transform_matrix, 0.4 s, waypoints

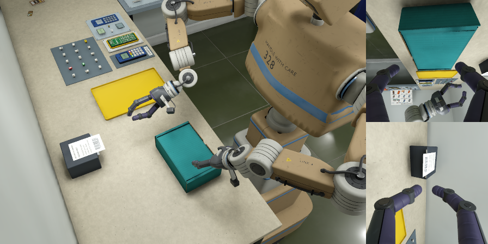R 563 -186 150, 91 -4 -42, 42 -1 91, 16, tips 0 -16 146, 0 16 146. L 404 83 141, 3 -64 -77, 100 4 0, 93, tips 0 55 146, 0 -54 147. Base. Camera 768 562 1053, -30 -55 -78, -89 46 2
right matrix: 0.038 0.420 0.907 0.563 0.999 -0.014 -0.035 -0.186 -0.003 0.908 -0.420 0.150; gripper: 0.016; thumb: 0.000 -0.016 0.146; index: 0.000 0.016 0.146
left matrix: -0.026 0.999 0.025 0.404 0.765 0.036 -0.643 0.083 -0.643 0.003 -0.765 0.141; gripper: 0.093; thumb: 0.000 0.055 0.146; index: 0.000 -0.054 0.147
base: 0.000 0.000 0.000

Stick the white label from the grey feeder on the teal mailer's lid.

right matrix: 0.034 0.425 0.905 0.565 0.999 -0.013 -0.032 -0.185 -0.002 0.905 -0.425 0.148; thumb: 0.000 -0.017 0.146; index: 0.000 0.016 0.147
left matrix: -0.026 0.999 0.023 0.406 0.765 0.035 -0.643 0.083 -0.644 0.000 -0.765 0.140
base: 0.026 0.000 0.012
